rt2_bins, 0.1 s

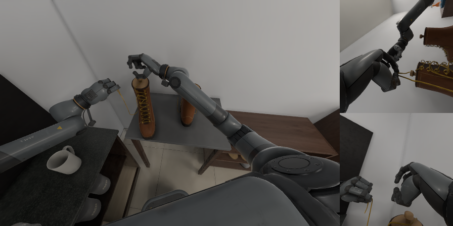R 629 18 364, 30 84 -45, 54 24 81, 3, tips 17 33 107, 25 60 108, 6 44 75, -13 40 67. L 616 103 303, 77 -58 -25, 30 68 -67, 0, tips 17 -39 107, 24 -50 109, 6 -44 65, -13 -42 58. Base. Camera 125 -21 628, 62 -17 -76, -27 -96 0

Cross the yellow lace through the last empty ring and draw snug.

0 125 124 126 127 124 120 247 128 128 128 128 128 128 128 128 128 128 128 128 128 131 124 115 134 132 255 128 128 128 128 128 128 128 128 128 128 128 128 128 128 128
